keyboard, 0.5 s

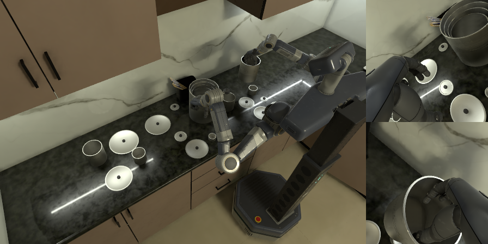R 445 1046 1391, 5 100 -7, -59 9 80, 72, tips 15 5 127, 21 78 126, 4 107 128, -14 104 122, -27 80 109. L 78 980 899, 1 100 0, 53 0 -85, 69, tips 15 -5 124, 24 -89 125, 6 -89 125, -10 -40 66, -21 -39 60. Base. Camera 1321, -1 77 64, 100 2 0

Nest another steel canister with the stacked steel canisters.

R> a24 r90 s75 q3 z24
